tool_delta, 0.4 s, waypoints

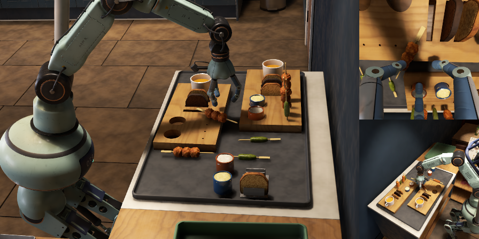R 82 929 1754, 0 100 0, 64 0 77, 62, tips 0 -39 147, 33 19 147, -34 20 147. Base. Camera 1837, -4 50 87, 100 7 0

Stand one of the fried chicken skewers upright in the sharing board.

R498498524500499499499t500500500i500500500m500500500 B500500500
